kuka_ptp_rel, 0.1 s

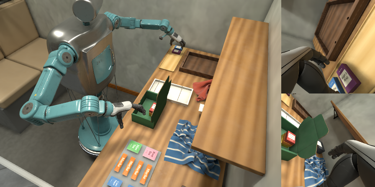R joints 33 71 -12 108 97 -55 -38, 506 -337 235, 39 12 -91, 54 77 33, 96, tips 15 -12 123, 21 106 124, 4 106 125. L joints -4 63 17 96 44 -59 -6, 442 614 77, 0 39 -92, -100 0 0, 81, tips 15 2 124, 21 -94 125, 4 -95 125. Torso joints 333. Base. Camera 775 -828 965, -29 64 -71, 91 42 0

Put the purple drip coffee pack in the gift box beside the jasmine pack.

R: PTP_REL {A1 -0.10, A2 0.06, A3 0.07, A4 0.04, A5 0.06, A6 0.05, A7 -0.02}
L: PTP_REL {A1 0.82, A2 -1.04, A3 -1.57, A4 -1.49, A5 -1.16, A6 1.37, A7 0.00}
L: GRIP(81.4)
